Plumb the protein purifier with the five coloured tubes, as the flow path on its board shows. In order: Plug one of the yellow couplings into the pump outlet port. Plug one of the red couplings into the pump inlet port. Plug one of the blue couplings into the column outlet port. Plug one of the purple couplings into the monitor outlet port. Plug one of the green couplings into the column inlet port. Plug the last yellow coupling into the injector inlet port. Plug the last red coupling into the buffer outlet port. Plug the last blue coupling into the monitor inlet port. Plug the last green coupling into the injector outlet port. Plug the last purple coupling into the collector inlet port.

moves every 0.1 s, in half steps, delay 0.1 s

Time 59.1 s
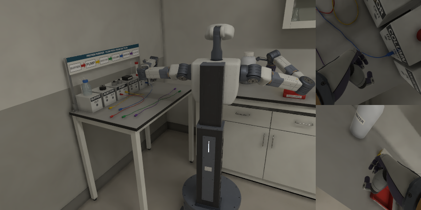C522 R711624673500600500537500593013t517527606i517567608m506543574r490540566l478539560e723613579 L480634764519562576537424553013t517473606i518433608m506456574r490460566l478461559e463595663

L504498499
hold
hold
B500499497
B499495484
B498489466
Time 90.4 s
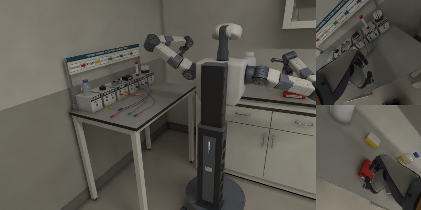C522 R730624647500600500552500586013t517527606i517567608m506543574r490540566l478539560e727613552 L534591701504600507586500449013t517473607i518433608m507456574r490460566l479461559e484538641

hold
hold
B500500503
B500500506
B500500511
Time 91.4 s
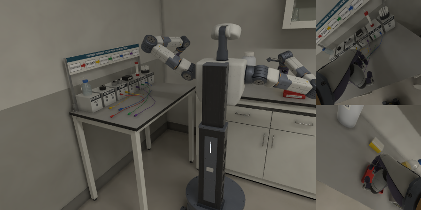C522 R725624656500600500545500589013t517527606i517567608m506543574r490540566l478539560e728613561 L526591697504600507589499455013t517473607i518433608m507456574r490460566l479461559e480539634

B500500537
B500500541
B500500545
B500500549
B500500552
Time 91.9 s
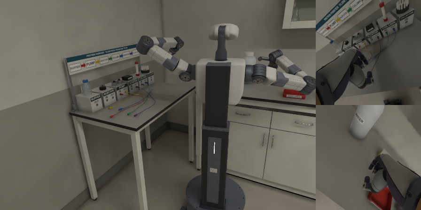C522 R712624675500600500532500595013t517527606i517567608m506543574r490540566l478539560e729613580 L510591687503600508595499468013t517473607i518433608m507456574r490460566l479461559e473539619

B500500556
B500500560
B500500563
B500500566
B500500569
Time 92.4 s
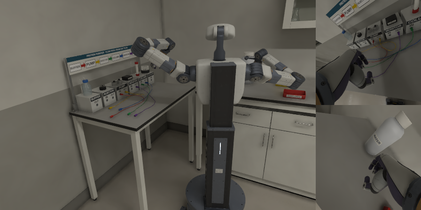C522 R690624699500600500512500599013t517527606i517567608m506543574r490540566l478539560e726613609 L489591668502600509599499488013t517473607i518433608m507456574r490460566l479461559e468539594

B500500572
B500500575
B500500577
B500500580
B500500582
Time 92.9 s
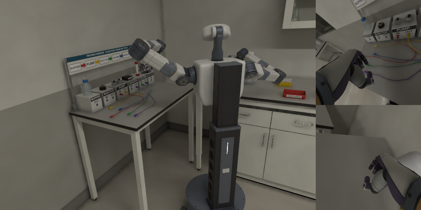C522 R655624721500600500485500599013t517527606i517567608m506543574r490540566l478539560e714613643 L469591638499600509599499515013t517473607i518433608m507456574r490460566l479461559e468539562

B500500585
B500500586
B500500587
B500500589
B500500590
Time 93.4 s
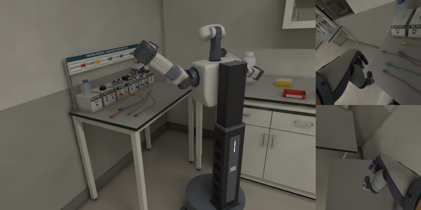C522 R609624735500600500456500590013t517527606i517567608m506543574r490540566l478539560e689613678 L457591599497600508590499544013t517473607i518433608m507456574r490460566l479461559e479539527

B500500591
B500500591
B500500593
B500500592
B500500593
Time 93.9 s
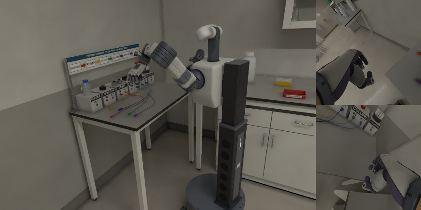C522 R557624733500600500429500571013t517527606i517567608m506543574r490540566l478539560e652613705 L458591555494600507571499571013t517473607i518433608m507456574r490460566l479461559e501539494

B500500592
B500500592
B500500591
B500500591
B500500590
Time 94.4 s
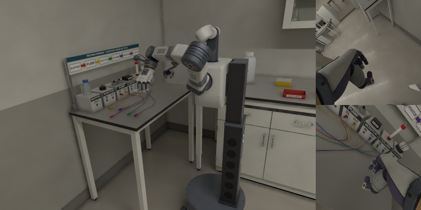C522 R509624714500600500410500544013t517527606i517567608m506543574r490540566l478539560e608613718 L473591514492600505544499590013t517473607i518433608m507456574r490460566l479461559e534539470

B500500589
B500500588
B500500586
B500500583
B500500581
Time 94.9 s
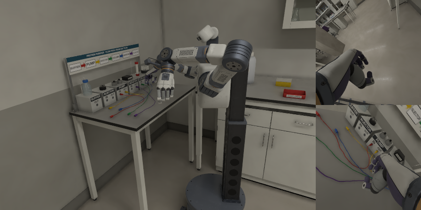C522 R471624682500600500401500514013t517527606i517567608m506543574r490540566l478539560e563613717 L499591481491600502513499599013t517473607i518433608m507456574r490460566l479461560e571539459

B500500579
B500500578
B500500575
B500500573
B500500569
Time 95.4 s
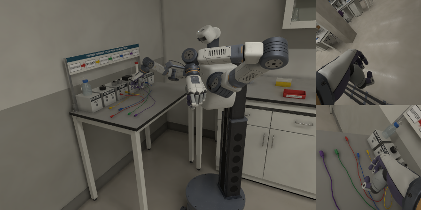C522 R448624646500600500401500486013t517527606i517567608m506543574r490540566l478539560e526613705 L530591460491600499486499599013t517473607i518433608m507456574r490460566l479461560e606539458

B500500566
B500500563
B500500559
B500500556
B500500552
